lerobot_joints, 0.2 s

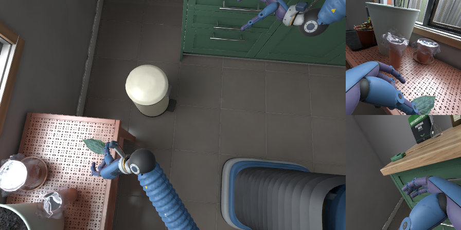R joints 20 126 -73 135 -37 -61 -127, 415 -710 849, 93 13 -33, 14 -99 -1, 116, tips 15 -27 139, 23 111 142, 6 111 142, -11 111 137. L joints 52 0 -52 79 -13 -81 130, 899 -161 669, 60 -43 -67, -49 -86 11, 53, tips 15 6 142, 15 -88 142, 6 -34 80, -9 -31 71. Torso joints 242. Camera 615 -169 1501, 2 -21 -98, -100 -9 0
{"right_j1.pos": 20.2, "right_j2.pos": 125.6, "right_j3.pos": -72.6, "right_j4.pos": 135.4, "right_j5.pos": -37.2, "right_j6.pos": -61.1, "right_j7.pos": -127.0, "right_grip.pos": 100, "right_thumb_x.pos": 15.0, "right_thumb_y.pos": -27.0, "right_thumb_z.pos": 138.7, "right_index_x.pos": 23.1, "right_index_y.pos": 110.7, "right_index_z.pos": 142.2, "right_middle_x.pos": 6.1, "right_middle_y.pos": 110.9, "right_middle_z.pos": 142.1, "right_ring_x.pos": -10.6, "right_ring_y.pos": 111.5, "right_ring_z.pos": 137.5, "left_j1.pos": 51.8, "left_j2.pos": -0.1, "left_j3.pos": -52.2, "left_j4.pos": 78.5, "left_j5.pos": -13.0, "left_j6.pos": -81.3, "left_j7.pos": 129.9, "left_grip.pos": 46, "left_thumb_x.pos": 14.9, "left_thumb_y.pos": 6.5, "left_thumb_z.pos": 141.6, "left_index_x.pos": 15.1, "left_index_y.pos": -88.5, "left_index_z.pos": 142.1, "left_middle_x.pos": 6.3, "left_middle_y.pos": -34.4, "left_middle_z.pos": 80.2, "left_ring_x.pos": -8.5, "left_ring_y.pos": -31.4, "left_ring_z.pos": 70.5, "t1.pos": 241.7}

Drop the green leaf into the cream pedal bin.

{"right_j1.pos": 20.2, "right_j2.pos": 125.5, "right_j3.pos": -72.6, "right_j4.pos": 135.4, "right_j5.pos": -37.2, "right_j6.pos": -61.2, "right_j7.pos": -127.0, "right_grip.pos": 100, "right_thumb_x.pos": 15.0, "right_thumb_y.pos": -27.0, "right_thumb_z.pos": 138.7, "right_index_x.pos": 23.1, "right_index_y.pos": 110.7, "right_index_z.pos": 142.2, "right_middle_x.pos": 6.1, "right_middle_y.pos": 110.9, "right_middle_z.pos": 142.1, "right_ring_x.pos": -10.6, "right_ring_y.pos": 111.5, "right_ring_z.pos": 137.5, "left_j1.pos": 56.8, "left_j2.pos": -4.0, "left_j3.pos": -58.6, "left_j4.pos": 66.6, "left_j5.pos": -14.2, "left_j6.pos": -84.2, "left_j7.pos": 138.6, "left_grip.pos": 46, "left_thumb_x.pos": 15.0, "left_thumb_y.pos": 6.5, "left_thumb_z.pos": 141.6, "left_index_x.pos": 15.1, "left_index_y.pos": -88.6, "left_index_z.pos": 142.1, "left_middle_x.pos": 6.8, "left_middle_y.pos": -34.4, "left_middle_z.pos": 80.4, "left_ring_x.pos": -8.5, "left_ring_y.pos": -31.7, "left_ring_z.pos": 70.5, "t1.pos": 242.2}
